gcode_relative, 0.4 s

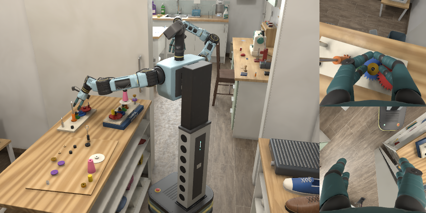R 392 -330 397, 0 0 -100, 0 100 0, 112, tips 19 -66 131, 19 66 131, -19 66 131, -19 -66 131. L 595 485 91, 35 40 -85, 75 -66 1, 0, tips 19 8 130, 19 -6 131, -19 -19 131, -19 22 131. Base. Camera -1185 1294 979, 67 -61 -43, -67 -74 -1

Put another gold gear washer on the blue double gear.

T2 G91 G1 X-0.7 Y-1.1 Z-10.7
